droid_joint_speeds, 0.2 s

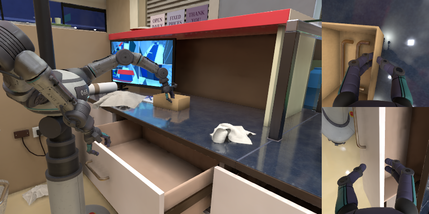R joints 151 46 -4 136 -29 -11 -51, 252 -177 805, 17 51 -85, 57 65 50, 32, tips 0 -22 96, 8 21 97, -8 21 97. L joints 125 22 -12 61 4 -40 30, 466 375 856, 36 7 -93, -48 -84 -26, 0, tips 0 6 95, 8 -4 96, -8 -4 96. Torso joints 212. Camera 499 -792 1113, -8 97 -25, 100 9 2

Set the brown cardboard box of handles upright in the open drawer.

[-0.11, -0.29, 0.51, -0.21, -0.02, -0.30, -0.04, 0.62, 0.000, 0.000, 0.000, 0.000, 0.000, 0.000, 0.000, 0.000, 0.000, 0.40, -0.14, 0.10, 0.79, -0.10, 0.24, -0.26, 1.00, 0.000, 0.000, 0.000, 0.000, 0.000, 0.000, 0.000, 0.000, 0.000, 0.000]
